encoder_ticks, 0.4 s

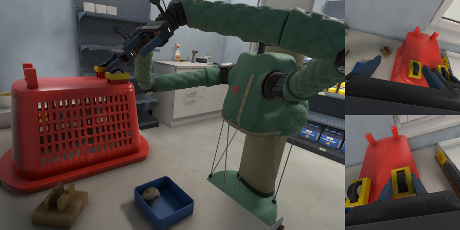R joints 78 14 -52 96 -146 92 46, 914 78 301, 78 17 -60, 21 -98 0, 45. L joints 121 49 -98 110 64 -82 -106, 841 251 384, 77 17 -62, 21 -98 0, 110. Torso joints 454. Base. Camera 1005 909 411, -40 -86 -33, -91 40 7
2933,2210,1453,3141,390,3096,2576,45,3424,2607,936,3298,2777,1116,837,110,454,0,0,2048

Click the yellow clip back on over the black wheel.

2924,2213,1449,3145,385,3091,2579,36,3424,2607,936,3298,2777,1116,837,110,454,0,0,2048
